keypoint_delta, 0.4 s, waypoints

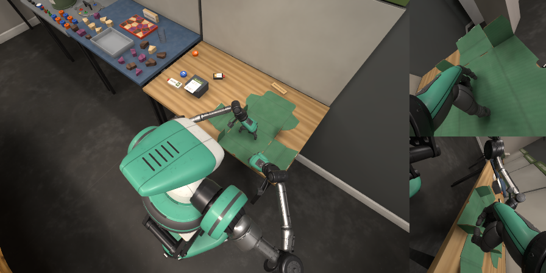R 229 1024 395, 23 91 33, -75 -5 66, 0, tips 18 35 107, 19 53 108, 6 44 75, -10 41 66, -22 39 60. L 218 1108 615, 0 100 0, -86 1 50, 58, tips 15 3 124, 15 -95 125, 6 -44 74, -10 -40 66, -21 -39 59. Base. Camera 1124, -3 88 48, 100 4 0

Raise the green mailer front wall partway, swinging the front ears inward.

R489535486484491534478490525t500505500i500498499m500500500r500500500l501500499 L499510501504500497496500502t500499500i500499500m500500500r500500500l500500500 B500500500
